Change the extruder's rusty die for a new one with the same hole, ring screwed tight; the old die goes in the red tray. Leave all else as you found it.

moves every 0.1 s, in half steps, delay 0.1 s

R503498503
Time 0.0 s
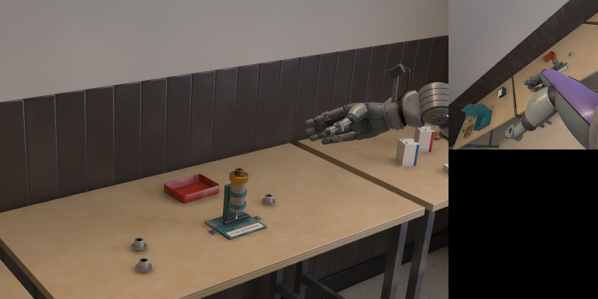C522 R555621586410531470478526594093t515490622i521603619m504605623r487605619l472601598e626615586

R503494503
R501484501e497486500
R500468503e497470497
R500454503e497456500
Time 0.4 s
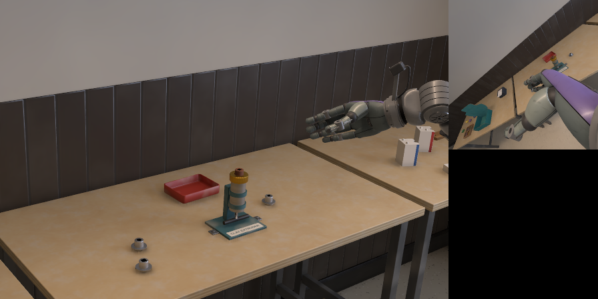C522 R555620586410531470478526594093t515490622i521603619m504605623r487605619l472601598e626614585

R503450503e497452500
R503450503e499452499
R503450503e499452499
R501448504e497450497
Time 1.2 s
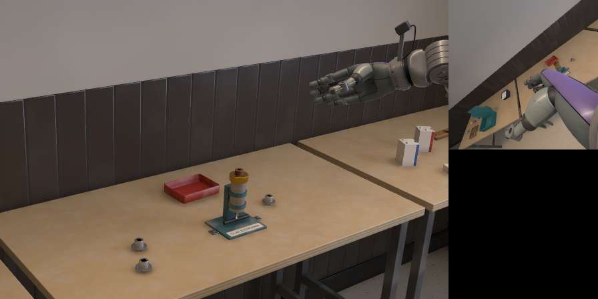C522 R555601586410531470478526594093t515490622i521603619m504605623r487605619l472601598e626595585

R501452504e497454500
R501452501e497454497
R503462503e499464499
R503478503e499480499
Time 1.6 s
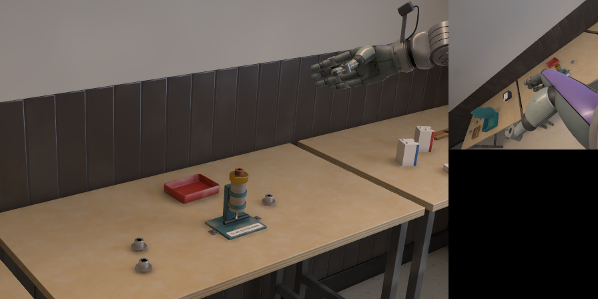C522 R555592586410531470478526594093t515490622i521603619m504605623r487605619l472601598e626586585

hold
hold
hold
hold
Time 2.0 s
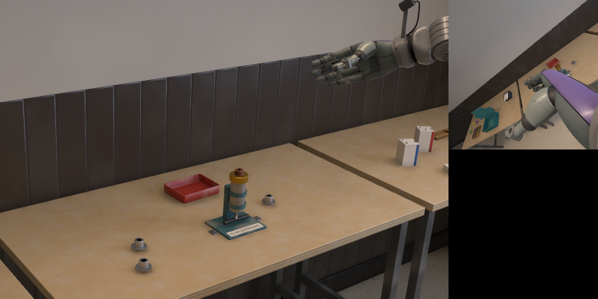C522 R555589586410531470478526594093t515490622i521603619m504605623r487605619l472601598e626584586

hold
B500501500
B502508500
B504522500
B507538499
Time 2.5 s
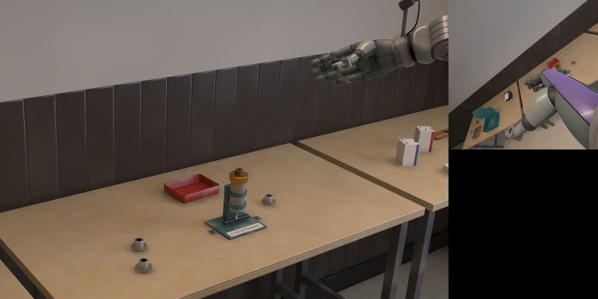C522 R555589586410531470478526594093t515490622i521603619m504605623r487605619l472601598e625583585

B510550499
B512557499
R498498504 B512559499
B510555499
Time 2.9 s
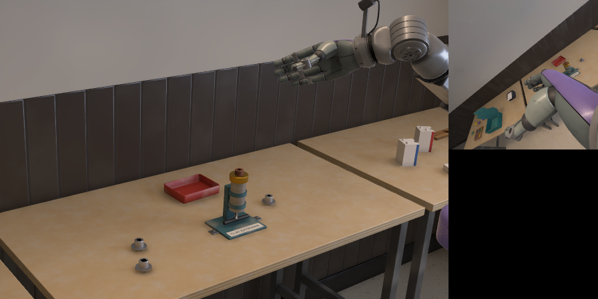C522 R535589582410531470478526594093t515490622i521603619m504605623r487605619l472601598e606583581

B508545499
B506531499
B503516499
hold
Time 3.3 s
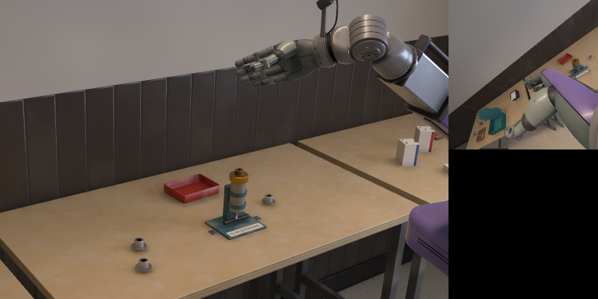C522 R515589578410531470478526594093t515490622i521603619m504605623r487605619l472601598e588583578

hold
hold
hold
hold
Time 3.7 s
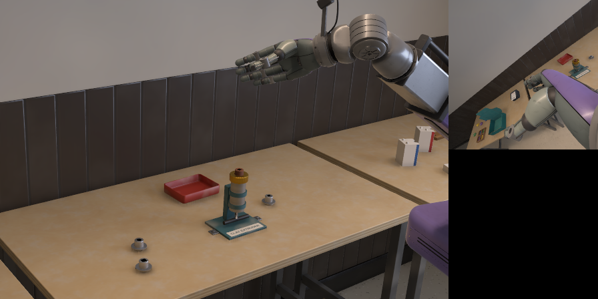C522 R516589578410531470478526594093t515490622i521603619m504605623r487605619l472601598e587583577

hold
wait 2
Ri501500500r500496501
Rm501500500r500473503l501488505
Ri502500500m502500500r501445490l504462505
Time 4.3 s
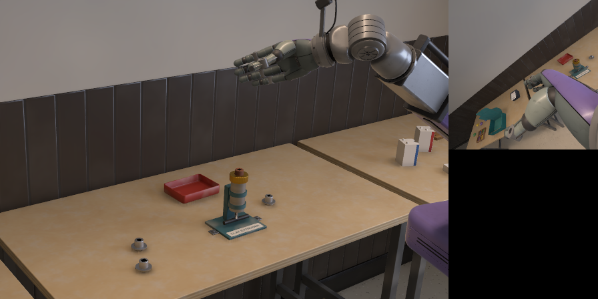C522 R515589578410531470478526594093t515490622i522603619m504605623r487603620l472601599e587583577

Rr503438468l508441489
Rr504454457l509446470
Rr503479471l507469472
Rr501493484l504489480
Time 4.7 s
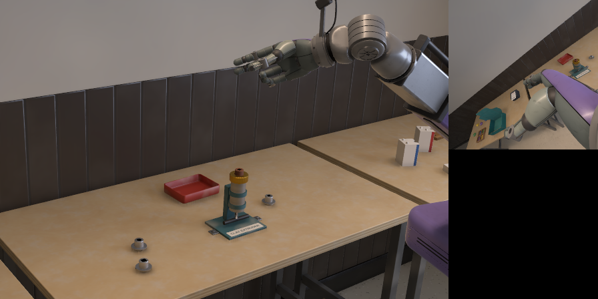C522 R515589578410531470478526594093t515490622i523603619m506605623r490538595l478544592e587583577

Rr500499495
R501500504r500499496l502499495
R494506511503500497500
R484520526510498493500l501500498
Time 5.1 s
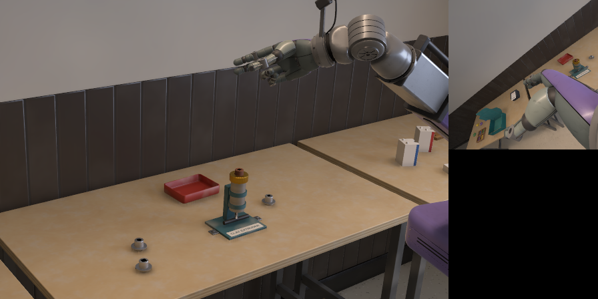C522 R515589578410531470478526594093t515490622i523603619m506605623r491531579l481533572e587583577

R470538547517496486500
R460558571525494479500
R452578595529492473500
R448594620535490467500
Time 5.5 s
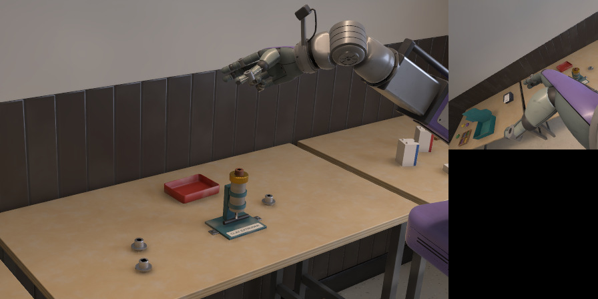C522 R509599588415544473477516596093t515490622i523603619m506605623r491531578l481533571e581587583

R449608644538486461500
R454622667541484456500
R466630686541482453500
R481636699540480452500
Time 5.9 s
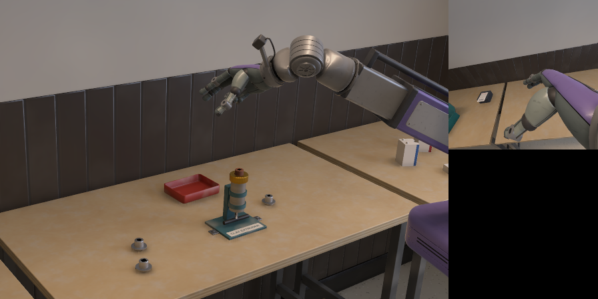C522 R500619613430568478471500596093t515490622i523603619m506605623r491531578l481533571e568598603

R499638712535476450500
R519636716531476451500
R538634715527474453500
R554626702522476457500
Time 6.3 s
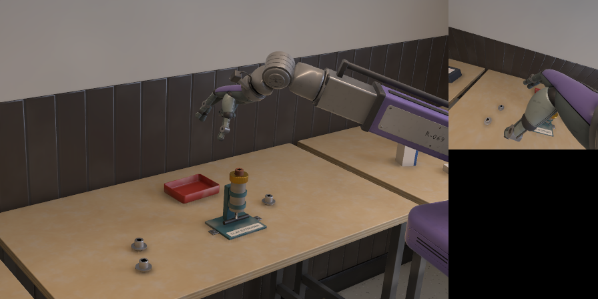C522 R501650658462592490452490587093t515490622i523603619m506605623r491531578l481533571e560614635

R565616689518476461500
R573602670515478466500
R575590649512480472500
R570574624509482478500
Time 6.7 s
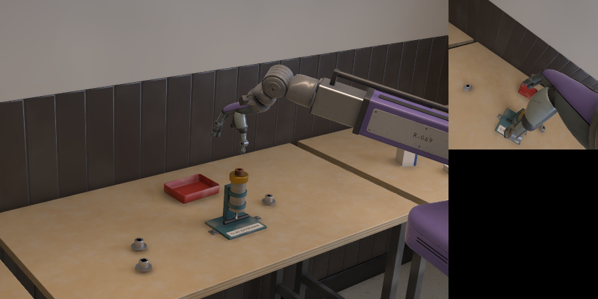C522 R514673694488599496436495577093t515490622i523603619m506605623r491531578l481533571e563628666

R562560598508486482500
R549542572506490486500
R533524543503494492500
R516512520502496496500
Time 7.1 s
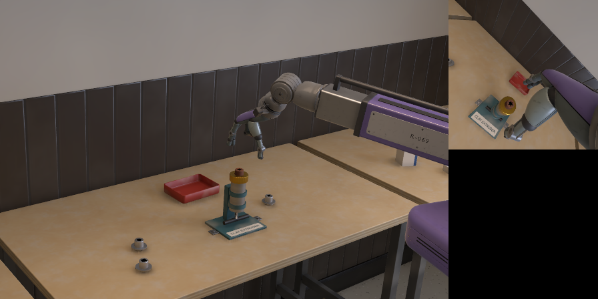C522 R525685712499600499429500570093t515490622i523603619m506605623r491531578l481533571e570637683

hold
hold
hold
hold
hold
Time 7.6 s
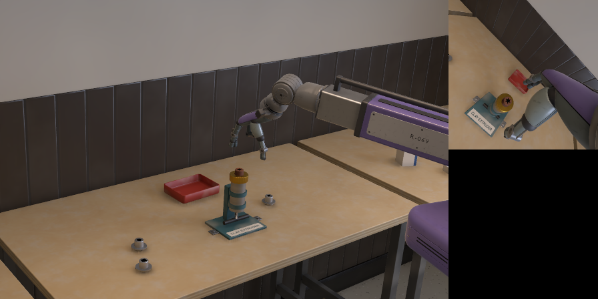C522 R526686714500600500428500569093t515490622i523603619m506605623r491531578l481533571e571638686

R503496500
R504494499
hold
hold
R503498500
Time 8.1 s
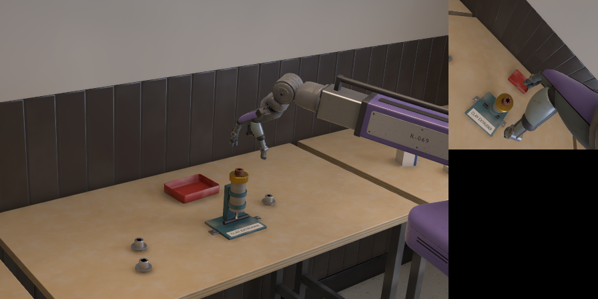C522 R526685714500600500428500569093t515490622i523603619m506605623r491531578l481533571e571637686

hold
Rt500501500m500499500
R496506501500508500500t500504500i500497501m500496500
R489516502500518500500t500508500i500493502m500492500
R481532504500526500500t500510500i500491503m500490500
R480548505501532501500t500511500i500492502m500489500
R483560502501532501500t500505500i500493502m500495500
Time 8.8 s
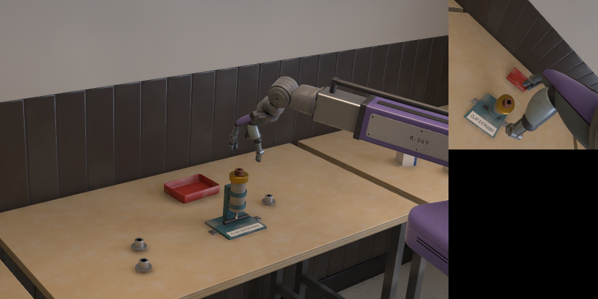C522 R525687714500600500433500574089t515496622i523599620m506599623r491531578l481533571e568640684

R490562501500528500500t500504500i500498501m500495500
R497556500500522500500t500503500i500497501
R500550500500520500500t500503500i500494501r500500499
R501534499500534500500t500498500i500499500m501500500
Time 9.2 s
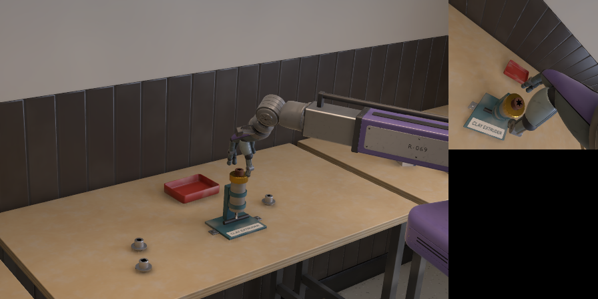C522 R521701715500600500451500587072t515504622i523592622m506590623r491531578l481533571e561650682

R503518500500558500500t500501500i500498500m501497500
R503504500500580500500t500503500i500498500m500495500
R503500500500594500500i500496500
R503498500500602500500t500504500
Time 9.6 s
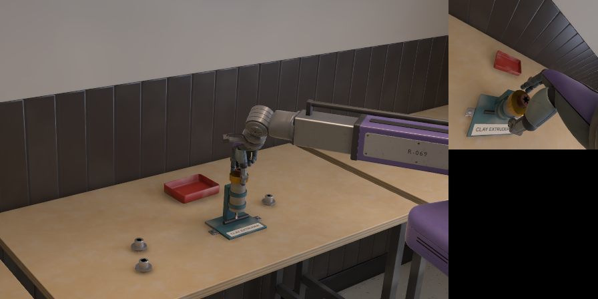C522 R521706715500600500484500599067t515506622i523588623m507588623r491531578l481533570e553654679

R503498500500604497500t500513499i500493500m500493499r500500498l501499499
R501498501500606497500t500499500i501500500m501500500r500500499l501500500
R500496500499606499500t500499500i501500500m500501500r500500501
R501496499499594499500t501496500i500499500m500499500r500500501
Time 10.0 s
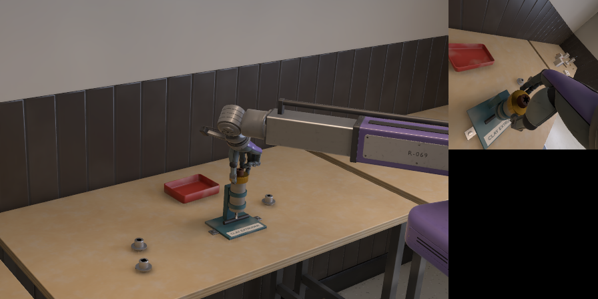C522 R522706715499600500552500586054t514513622i523582623m506582623r491531577l482532570e535655681

R503496500499576499500t500498500i500494500m500494500
R503496500499550499500i500490500m500490500
Rt500508500i500497500m500497500r500500499
Rt501524496i499492499m500492498r500499496l501499497
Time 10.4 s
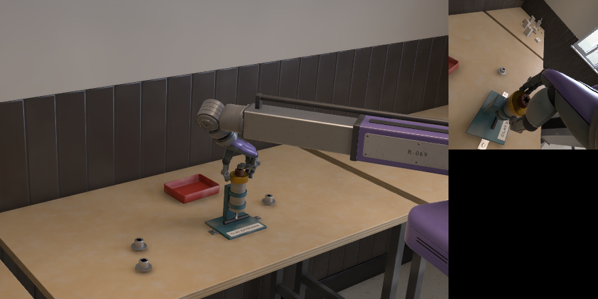C522 R522706715500600501588500547055t515509622i524578623m506579623r491531578l482532570e523655689

Rt503539490i498485498m499484495l501499496
Rt504542485i498479496m499479493r500499496l502499496
R504498499500498500500t504539485r500499496l502500496
R504498499500492500500t504542483i497475495m500475492r500499496l502500496
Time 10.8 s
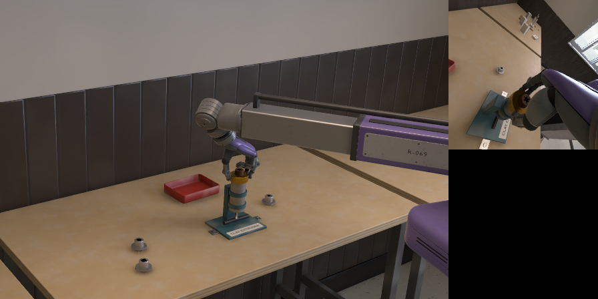C522 R521706715500600500589500545046t516516622i524577623m506578623r492530575l482531567e522654690

R503498497500482500500r500499496l501499496
R503496497500468500500t503541483i497476495m500476492r500499496l501499496
R501498499500454500500t501539485i498477496m499478493r500499496l500499496
R501498501500438500500t497535488i499479496m500480494r500499496
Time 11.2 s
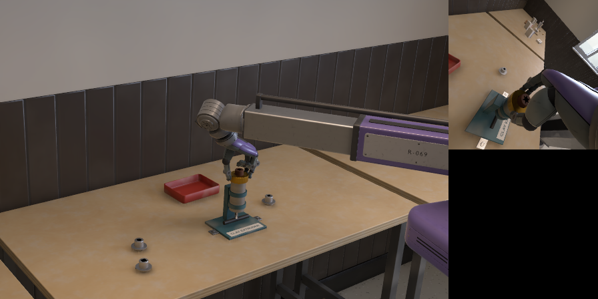C522 R522706715500600500584500555045t519517622i523577623m506577623r492529571l484530561e524654687

R501498501500422500500t494531490i499481497m500483495r500499496l500500498
R501498501500404500500t493528491i499482497m501484495r500500496
R500498500501392501500t495519496i499489499m500490498r500500498
R501498499501388501500t502505500i499498500m500497500r500500501l500500501
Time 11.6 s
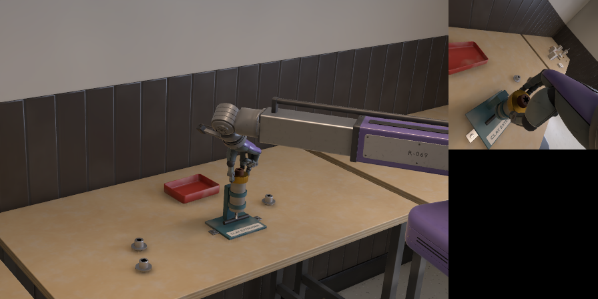C522 R521706715500600499547500588046t518516622i524577623m505577623r492528567l483530558e535654680

R504498499501388501500t506500500i499501500m499500500r500500502
R504498499500388500500t505501500m500499500
R501498499500388503500t496506499i500498500m501498499r499503510l499502512
R501498499500388503500t493516497i500492499m501493498r499503507l500502510
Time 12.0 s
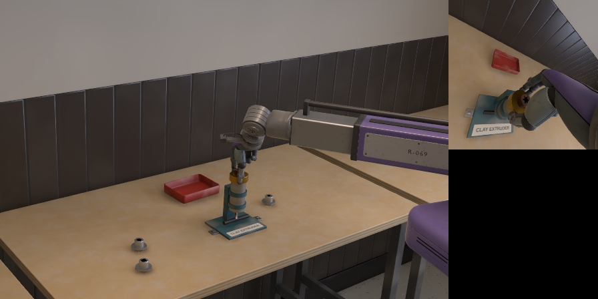C522 R521705715501600500481500598049t520514622i523578623m505578623r492528568l483530558e555654679

R503498500500388503500t495527493i500485498m501487497r500501502l500501505
R504498502499390501500t500538487i499480496m500481494r500499496l501500497
R504498502497390503500t501536488i498482497
R503496503497388503500t501535489m500482495r500499496l501500496
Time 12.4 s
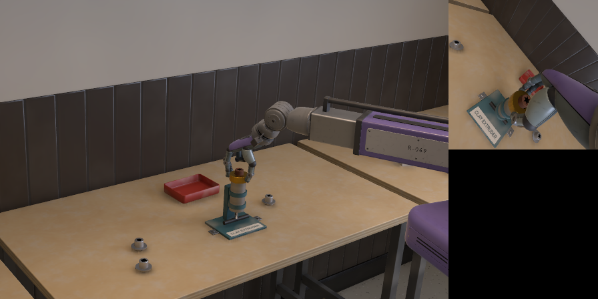C522 R521706714501600501414501551046t517517622i524576623m506578623r492530574l483531565e568654691

R503496503499386501500t501533490i498484498m500484496r500499496l501500496
R501496501499386501500t501530491i499486498m500486496r500499496l501500496
R501498501497386500500t500526493i499488499m500488497r500499496l501500496
R501498501497388500500t499522495i499490499m500490498r500499496l500500497
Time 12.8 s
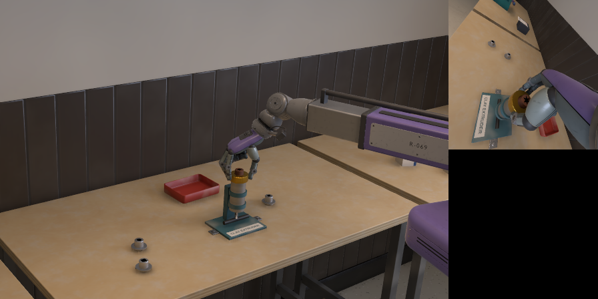C522 R521705714501600502403501477046t517516622i524577623m506578623r492529569l483531560e568654709

R500496503497386500500t499519496i499492499m500491498r500500496
R501496501497388500500t498517496i499492499m500492498
R500496500496392498500t499511498i499495500m500495499r500500499
R500496500497410497500t499503500i500499500m500499500r500500501
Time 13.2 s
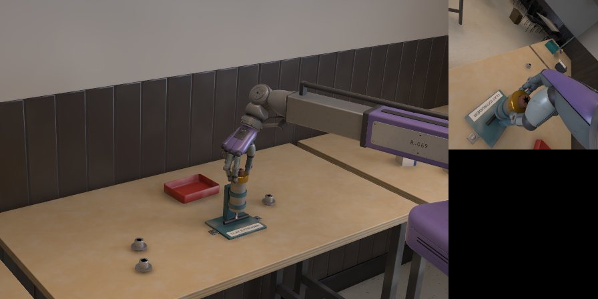C522 R522705714499600502445501416046t518516622i525577623m506578623r492528565l483531557e554654723

R500496500497434497500t499500500i500500501m500501500
Rt499500500i500501500
R500498500499498499500t499500500m500501500
R501498499499526499500t499499500i500501499m500501500
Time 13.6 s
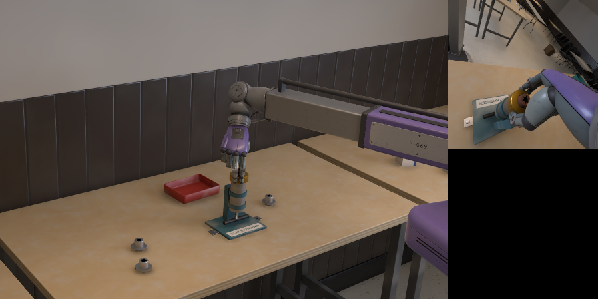C522 R521705714500600500489500401050t519514622i525579624m506579623r492528566l483531557e541654727

R501498499500552500500t499497500i500503500m500504500
R503498500500584500500t498493499i499507500m500507500r500500503l500501504
R504496499500606500500t497495499i499505500m500505500r500501506l500500508
R504496499499620501500t498498500m500502500r500501505l500499508
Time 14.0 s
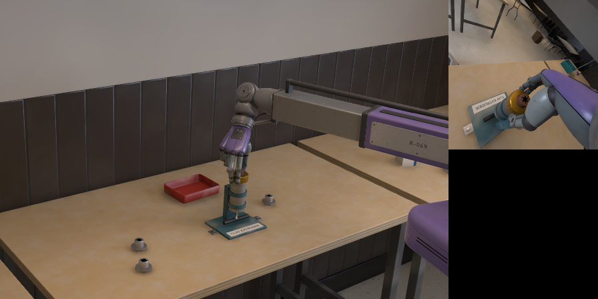C522 R521706714500600500458501409057t518511622i525582623m506583623r492528567l483531558e549654726

R504496499500622503500t499501500l499500506
R503498500501622501500r500501503l499501505
R501496499501622501500r500501503l500502504
R501496499501622501500l500502504
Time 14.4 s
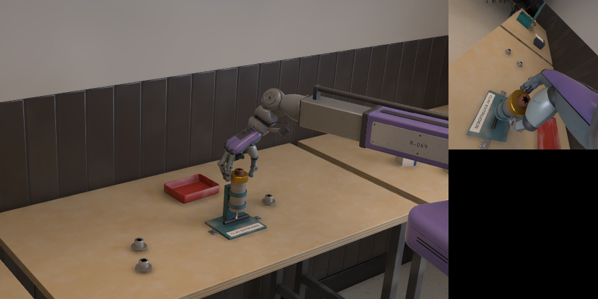C522 R521705715501600500405501468061t516509622i524585623m506585623r492529573l482531566e566654712

R504496499501622501500t499501500r499501502
R503498500501622501500r499501502
R501498499503624500500
R501498499503624500500l500500501
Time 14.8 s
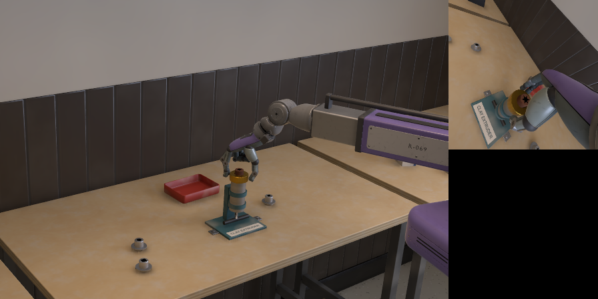C522 R521705715501600499412501548060t515510622i524585623m506585623r491531577l482533569e569654692

R501496499503624500500
R501496501503624500500
R501496501503624497500
R501498501503624497500l501500501
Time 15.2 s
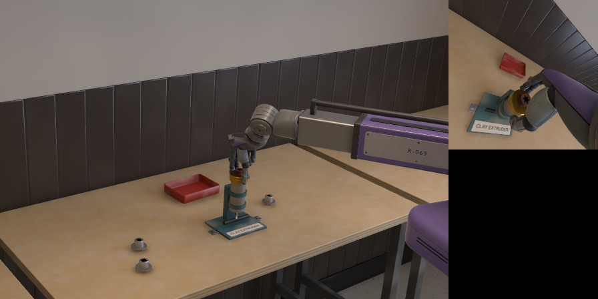C522 R521705714499600499476501597060t515510622i524585623m506585623r491531578l481533570e556654679

R503498500501624499500
R503498500501624499500
R503496500500618497500t500502500i500498500m500497500
R501496499499596496500t500505500i500495500m500495500
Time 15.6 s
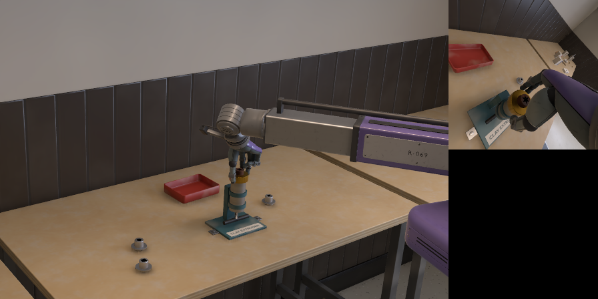C522 R522705715499600500546501589060t515510622i524585623m506585623r491531578l482532570e534654681

R503496500499570499500m500495500
R503498500499538499500i500495500m500495500
Ri500495500m500495500
Rt501501500i500499500m500498500
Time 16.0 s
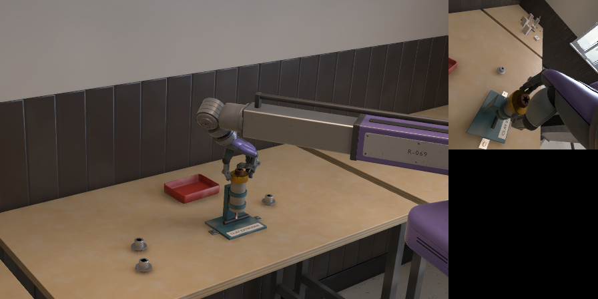C522 R522705715499600500589500546051t515514622i524580623m506580623r491531578l482532570e523654689

Rt502519496i499491499m500490497r500499497l501499498
Rt504535489i498483497m499482494r500499496l501499496
R501498499500486500500t505542484i498478496m499478492l502499496
R503496500500466500500t504539486i498479497m499479494r500499496l502499496
R503496500500438500500t504539485i498477496m500478493r500499496l502500496
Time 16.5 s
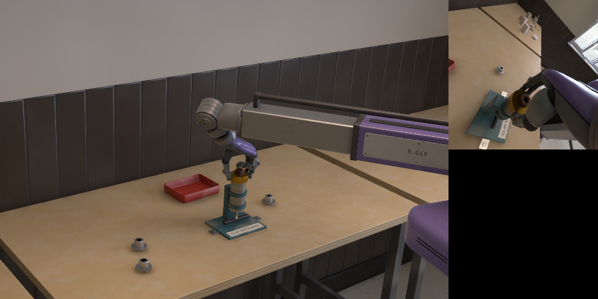C522 R521705715500600500588500548046t515517622i524577623m506578622r491530575l482531567e523654689

R503496500500412500500t503536487i498479496m500479494r500499496l501499496
R503498500501396501500t502530490i498483497m500483495r500499496l501499496
R503498500501390501500t501524494i499487499m501486497r500499496l500499496
R501498499501390501500t500518496i499491499m501490498r500499496
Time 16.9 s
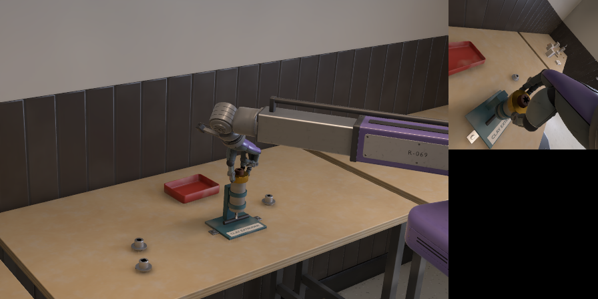C522 R521705715500600499551500586046t515516622i524577623m505577623r491529572l484530562e534654681

R501498499501390501500t500513497i499493499m501492498r500499496
R501498499501390501500t499510498i499494499m500494498r500500496l500501498
R501498499499390501500m500493499r500500496
R501498499499390501500t500515497i499491499m500490498
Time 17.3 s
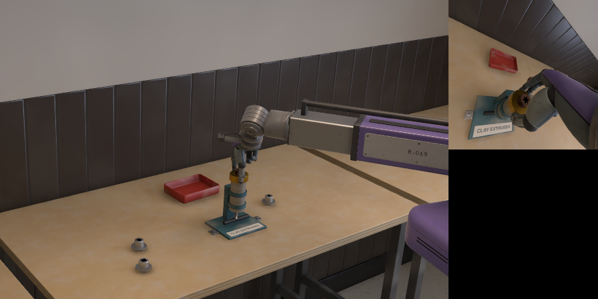C522 R521705715501600500478500598047t515516622i524578623m506578623r492528568l483530558e554654679

R501496499500390503500t502524495i499486499m500486497r500501498
R503496500500390503500t503529491i498484498m500483495r500501498
R503498500499390501500t503529492r500501498
R501498499499390501500i498484498r500500497
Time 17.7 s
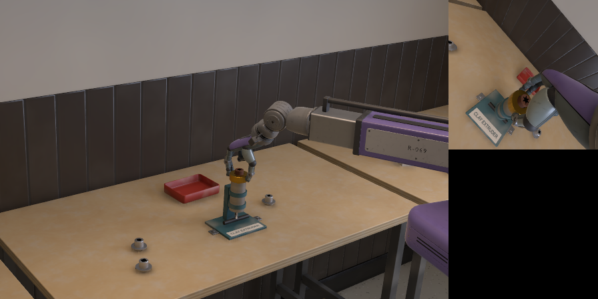C522 R521705714501600501417501556046t514516622i524577623m506578623r492529565l483531557e568654689

R501496499497390503500t502527493m500484496
R501496499496390501500t501526493i499486498m500485496
R501498499497388500500t501523494i499487498m500486497
R501498499497388500500t501521495i499489499m500488497
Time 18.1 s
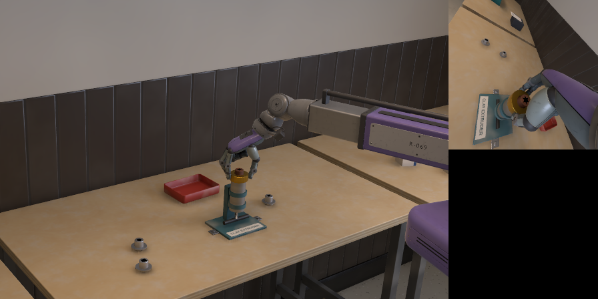C522 R521705714500600501400500494046t515516622i524577623m506577623r492529564l483531556e569654707

R503496500497390500500t501520496m500489498
R501496499497388500500t501519496i498490499
R501498499499388499500t501517497i499491499m500491498
R501498499499400499500t500508499i499496500m500496499r500500499
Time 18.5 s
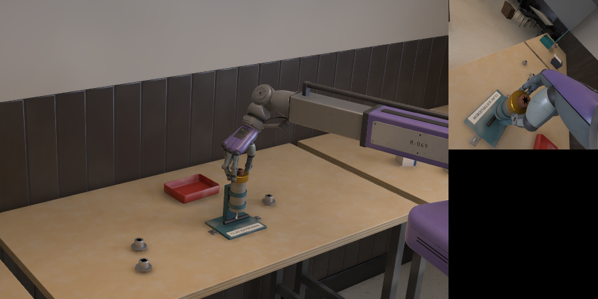C522 R521705714499600501438500422047t514515622i524577623m506577623r492529564l483531556e556654722

R503496500497420497500t499500500i501500500m500501500r500500501l501500500
R503496500497452497500t499500500i500501500r499500500l500500499
R501498501499484499500t499500500i500501500m500501500r500500499l499500500
R501498499499514499500t499500500i500501500m500501500r500500499l500500501
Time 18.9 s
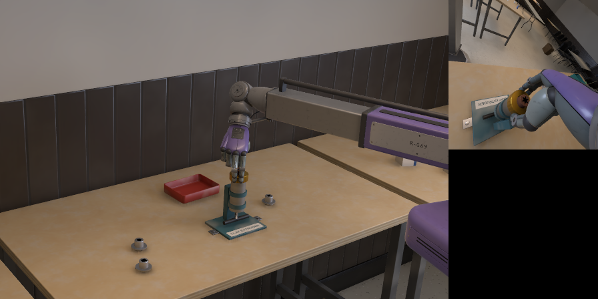C522 R521705714499600500488500401050t515514622i525578623m506579623r492529565l483531556e542654727

R501498499499538499500t499498500i500502500m500502500l500500501
R503498500500566500500t500495500i500506500m500505500r500500502l501500502
R503498500500596500500t501494499m500506500r500501506l500500505
R504496499500616500500t501497500i499504500l500501509
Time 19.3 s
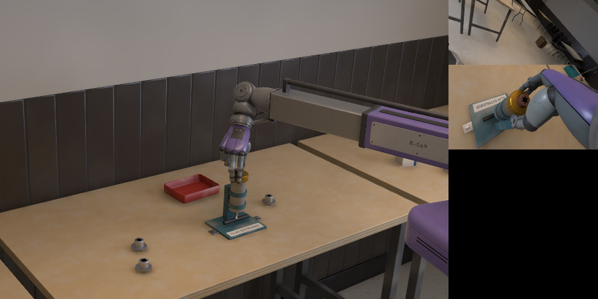C522 R521705714500600500467500406054t514511622i524581623m506581623r492528565l482531557e547654727

R503496497500622500500t501500500l500500506
R503496500501624501500t500502500r499502505l500501508
R503498500501622501500r499502505
R503498500501622501500l500501506
